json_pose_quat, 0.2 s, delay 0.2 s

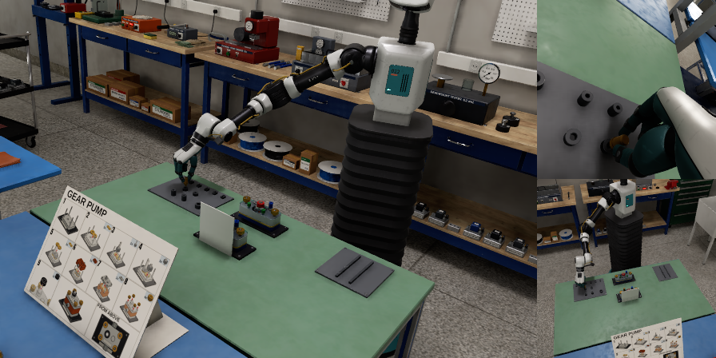R 355 -710 56, 0 0 -100, 79 -61 0, 2, tips 15 34 124, 16 58 125, 6 44 68, -10 40 60, -21 40 54. Base. Camera 1978 -21 905, -88 -20 -43, -26 96 9
{"arm": {"position": [0.355, -0.710, 0.056], "rotation": [0.000, 0.897, 0.443, 0.002], "gripper": 0.002, "thumb": [0.015, 0.034, 0.124], "index": [0.016, 0.058, 0.125], "middle": [0.006, 0.044, 0.068], "ring": [-0.010, 0.040, 0.060], "little": [-0.021, 0.040, 0.054]}, "base": [0.000, 0.000, 0.000]}

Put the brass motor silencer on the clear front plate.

{"arm": {"position": [0.355, -0.710, 0.058], "rotation": [0.000, 0.897, 0.443, 0.003], "gripper": 0.000, "thumb": [0.016, 0.044, 0.121], "index": [0.018, 0.048, 0.122], "middle": [0.006, 0.044, 0.064], "ring": [-0.010, 0.042, 0.056], "little": [-0.021, 0.041, 0.051]}}
